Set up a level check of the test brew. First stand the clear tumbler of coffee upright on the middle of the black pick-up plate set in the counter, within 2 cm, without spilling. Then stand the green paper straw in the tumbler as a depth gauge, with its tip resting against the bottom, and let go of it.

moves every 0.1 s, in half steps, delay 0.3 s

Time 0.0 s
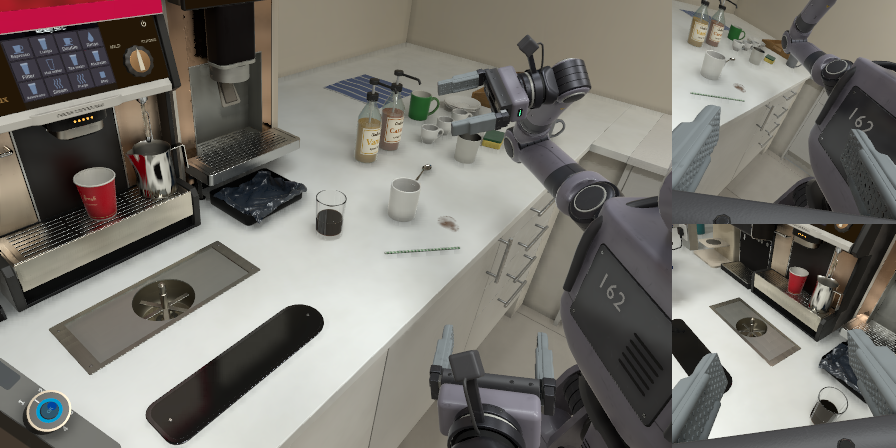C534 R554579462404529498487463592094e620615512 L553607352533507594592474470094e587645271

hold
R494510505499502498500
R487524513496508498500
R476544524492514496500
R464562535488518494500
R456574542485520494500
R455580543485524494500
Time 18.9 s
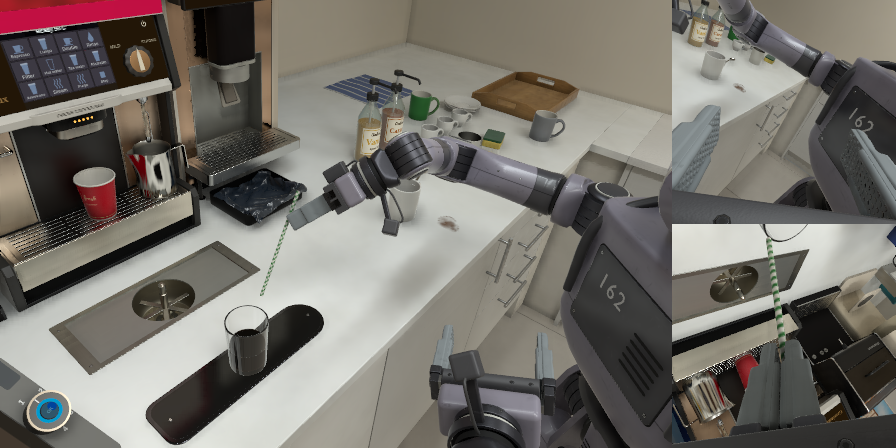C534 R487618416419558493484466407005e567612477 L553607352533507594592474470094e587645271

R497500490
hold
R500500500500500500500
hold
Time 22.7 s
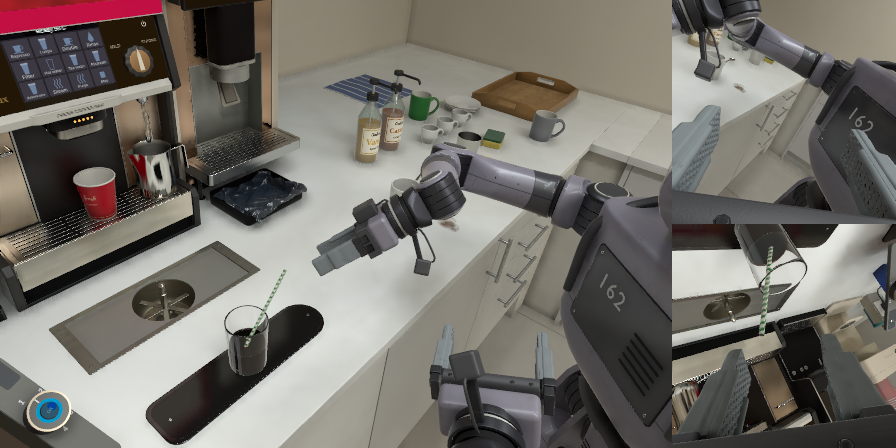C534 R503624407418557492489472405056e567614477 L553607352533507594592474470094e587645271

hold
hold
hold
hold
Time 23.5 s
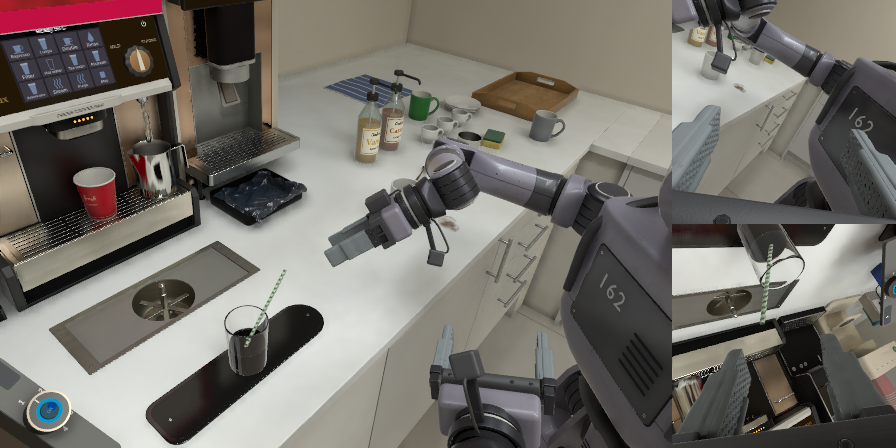C534 R505622407419557492489472405056e567613477 L553607352533507594592474470094e587645271

hold
hold
hold
hold
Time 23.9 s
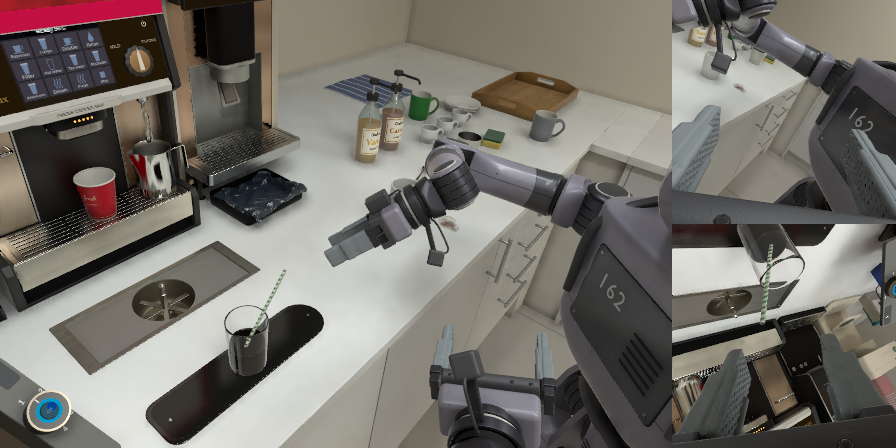C534 R505622407419557492489472405056e567613477 L553607352533507594592474470094e587645271

done
